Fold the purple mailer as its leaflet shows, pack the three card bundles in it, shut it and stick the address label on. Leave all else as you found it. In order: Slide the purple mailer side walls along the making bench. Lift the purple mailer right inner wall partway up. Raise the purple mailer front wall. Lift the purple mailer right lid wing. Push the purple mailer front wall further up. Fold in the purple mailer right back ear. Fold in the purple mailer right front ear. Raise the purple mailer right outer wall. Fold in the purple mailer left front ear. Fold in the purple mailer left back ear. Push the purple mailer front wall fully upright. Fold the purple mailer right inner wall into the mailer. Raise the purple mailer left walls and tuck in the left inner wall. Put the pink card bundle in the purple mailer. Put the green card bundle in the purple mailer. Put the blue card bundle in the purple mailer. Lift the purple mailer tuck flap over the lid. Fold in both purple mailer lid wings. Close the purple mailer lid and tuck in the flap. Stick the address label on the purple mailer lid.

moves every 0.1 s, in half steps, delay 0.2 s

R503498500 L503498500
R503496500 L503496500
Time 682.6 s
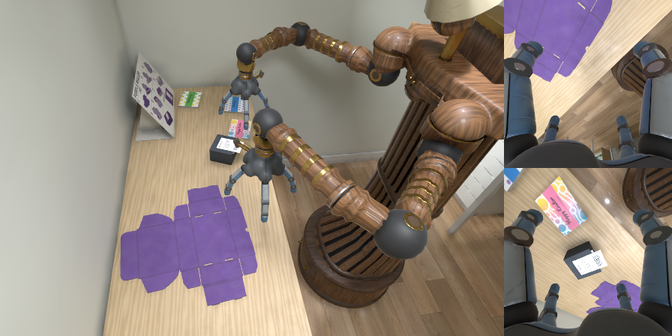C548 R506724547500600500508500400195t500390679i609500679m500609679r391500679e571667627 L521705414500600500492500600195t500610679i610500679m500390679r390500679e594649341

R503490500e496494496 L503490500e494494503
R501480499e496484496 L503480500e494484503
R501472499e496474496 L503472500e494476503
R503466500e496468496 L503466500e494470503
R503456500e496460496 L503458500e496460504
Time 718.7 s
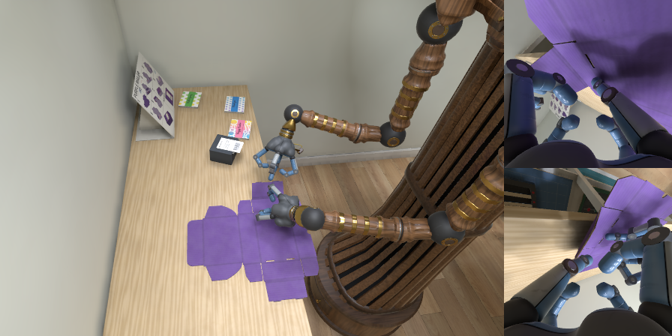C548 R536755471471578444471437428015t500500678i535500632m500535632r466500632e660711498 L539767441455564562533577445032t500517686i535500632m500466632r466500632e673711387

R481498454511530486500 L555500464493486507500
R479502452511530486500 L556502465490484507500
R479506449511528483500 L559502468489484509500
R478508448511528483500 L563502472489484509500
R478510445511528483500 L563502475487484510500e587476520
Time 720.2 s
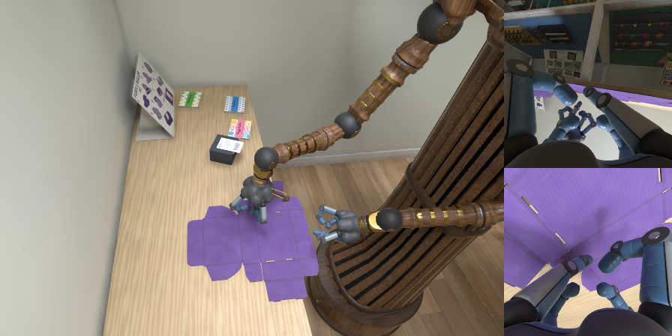C548 R516762429491599494405490470015t500500678i535500632m500535632r466500632e605697495 L584774417423561516539566436015t500500679i535500632m500466632r466500632e735693397

R488522466507518490500 L497532492497496503500e486508503
R494534480503510494500 L484530493e475514500
R500526494 L489516497e480512500
L499504501e493506502
Le497502500
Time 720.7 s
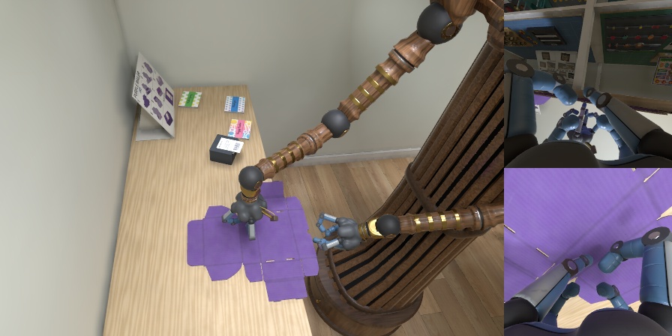C548 R513768420501600501401501485015t500500678i535500632m500535632r466500632e593689485 L583782414421560513539566436015t500500679i535500632m500466632r466500632e733694397

hold
hold
hold
R501500501 L500500500
R500500503 L500500500
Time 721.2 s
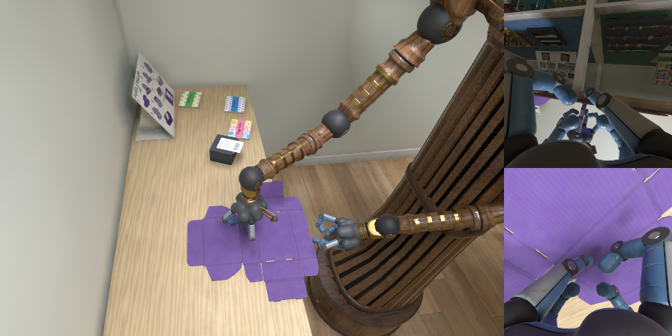C548 R513769420500600500401500485015t500500678i535500632m500535632r466500632e594689485 L583782414421560513539566436015t500500679i535500632m500466632r466500632e732695397

L501500501
L501500501
hold
hold
R507510490500504500500 L490498479500502500500
R511522480500506500500 L477498461500506500500
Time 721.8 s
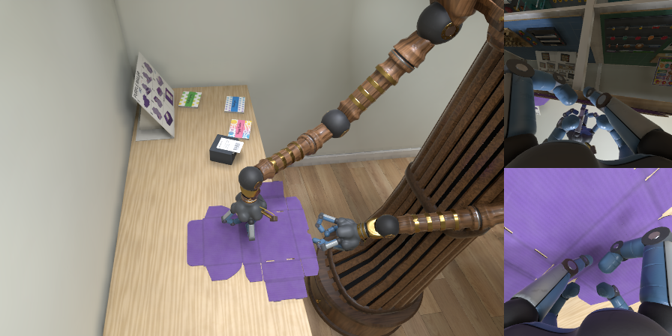C548 R512769421500600500401500485015t500500678i535500632m500535632r466500632e593689486 L583782414421560513539566436015t500500679i535500632m500466632r466500632e732695397

R510522484 L473498468
R506516494 L476498488
R503510500t500501500 L484492499
R503512503 L493486502
L499470501
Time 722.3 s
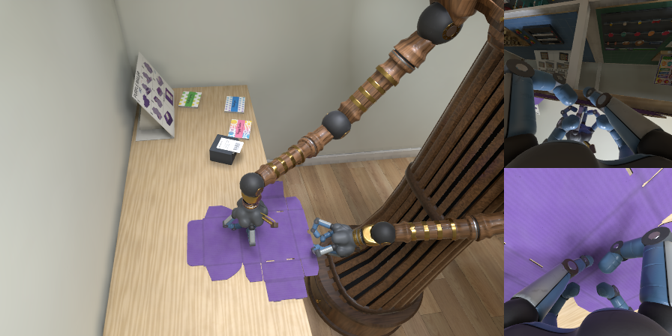C548 R514773418500600501401500487013t500502677i535500632m500535632r466500632e593688483 L576781408421560515538566435015t500500679i535500632m500466632r466500632e727698389

R500512503t500497502 L500452500
Rt500496503 L497440500
Rt500495503 L493434499t500501500
Rt500496502 L487428499500500506500
R503514503t500494503 L482424499502500510500t500499499
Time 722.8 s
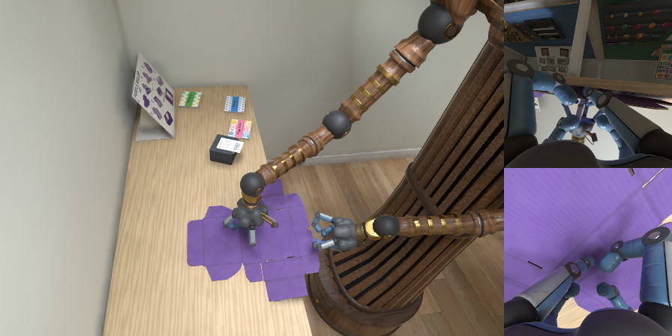C548 R514773418500600500401500487012t500503678i535500632m500535632r466500632e593688483 L576770408421560515538566435016t500501680i535500632m500466632r466500632e730697390

Rt500496502 L476424496502500510500t500497498e500500503
Rt500495502 L469426495502500510500e492504503
L460430495503500511500t500496498e483510497
Rt500493503 L456434496503500511500t500496498
L453440494502500510500
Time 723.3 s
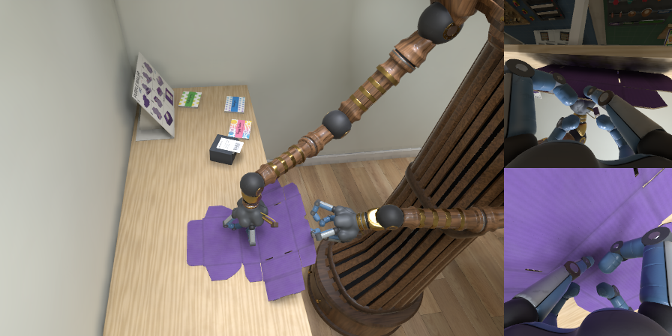C548 R514773418500600500401500487012t500503677i535500632m500535632r466500632e593688483 L569750407417554516533569435017t500502679i535500632m500466632r466500632e730696391

L453446494502500510500
L453454494502500510500
L456464496502500507500t500497499
L465474496500500506500
L477482498
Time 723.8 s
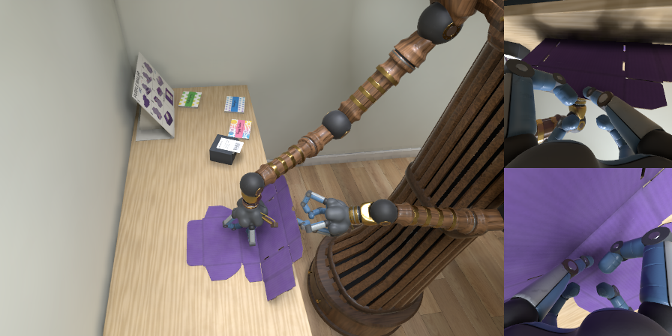C548 R514773418500600500401500487013t500502677i535500632m500535632r466500632e593688483 L556735406413546517526573437015t500500678i535500632m500466632r466500632e722701389

L501500501t500499499
L530518504500500497500
L551538508498500493500
L561552509497500492500t500501500
Rt500494504 L562566510498500490500
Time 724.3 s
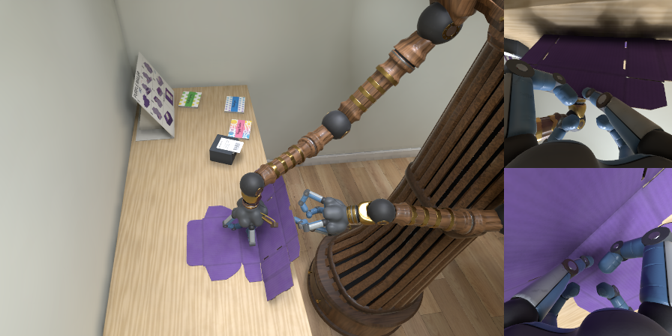C548 R514773418500600500401500487013t500502677i535500632m500535632r466500632e593689483 L558737406413547517527572436013t500498677i535500632m500466632r466500632e723701389

L558572509498500490500
Rt500493505 L548572508498500490500t500501501
Rt500491505 L537568505498500490500
Rt500491504 L526558505498500490500t500501501e503498511
Rt500490505 L516542504498500493500
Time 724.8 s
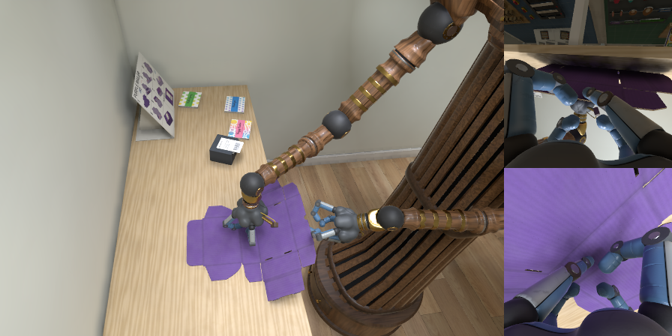C548 R513773418500600500401500487012t500503678i535500632m500535632r466500632e593688483 L572756408418555516533568435014t500500678i535500632m500466632r466500632e731696389

L509520503
Rt500490505
Rt500489505
hold
R506512503 L503500500
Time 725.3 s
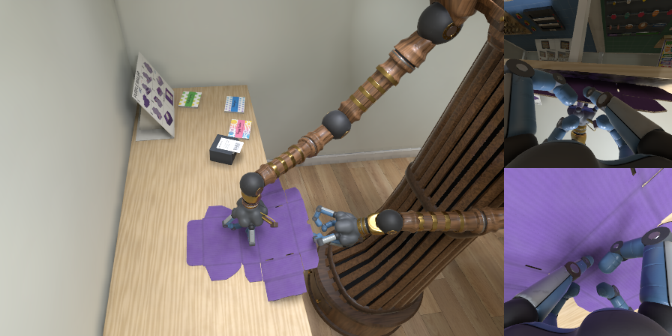C548 R513773418500600500401500487013t500502678i535500632m500535632r466500632e593688483 L574762408420557515535567435015t500500679i535500632m500466632r466500632e732696391

R506500503t500489505 L513500501
R504486504 L524500504
R503470508497498503500 L528496505501500499500
R499460513494494506500t500501500 L527490507
R492470526490488513500t500507497 L520476508501498499500
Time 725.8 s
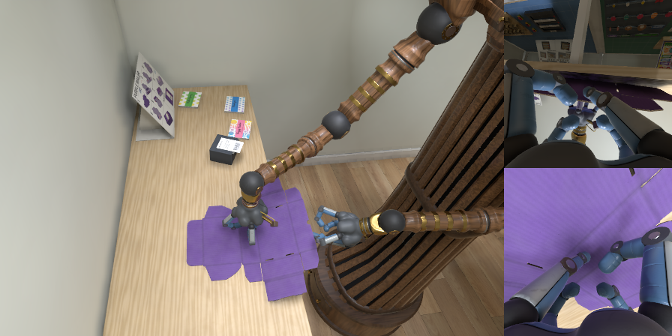C548 R513771418500600500401500487023t500492682i535500632m500535632r466500632e593689483 L577762408420558515536567435015t500500679i535500632m500466632r466500632e734695391

R484486540486482520500t500508496 L511468508503498497500
R480494547485480521500t500506497 L494466506506500497500
R478494546485480524500 L480464503507498496500
R478496543485478524500 L470462499508498494500
R478496543485478524500 L463466498508498494500
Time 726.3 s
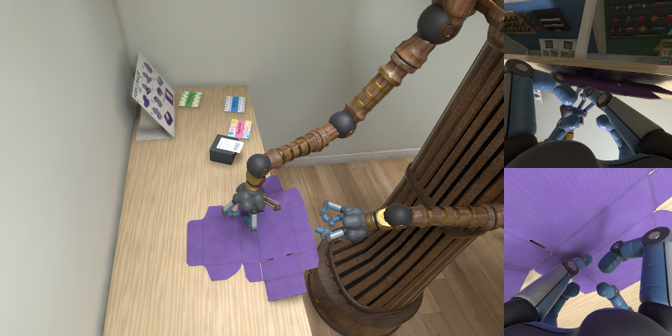C548 R509765427485598488405482474016t500499679i535500632m500535632r466500632e603696494 L580755410421559517538568438015t500500679i535500632m500466632r466500632e738692392

R478494546485480524500 L456478499508498494500
R480494544485480524500 L450488499506500494500
R480494544485480524500 L448492502504500496500
R480496544483480523500 L446498504507498496500
R478496543483480523500 L448502505507498496500e438524504
